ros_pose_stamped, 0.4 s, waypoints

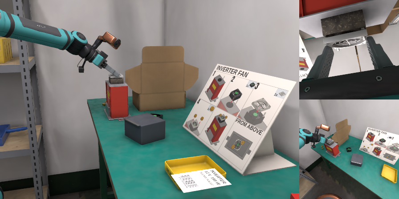R 697 1 203, 67 -38 -64, 49 87 0, 59. Camera -136 -1016 411, 70 67 -25, 69 -72 0
pose: {position: {x: 0.6969, y: 0.0012, z: 0.2027}, orientation: {x: 0.229, y: 0.875, z: -0.111, w: 0.412}}
gripper: {position: 0.0586}

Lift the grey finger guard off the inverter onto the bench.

pose: {position: {x: 0.6676, y: -0.0405, z: 0.2327}, orientation: {x: 0.232, y: 0.875, z: -0.109, w: 0.412}}
gripper: {position: 0.0496}
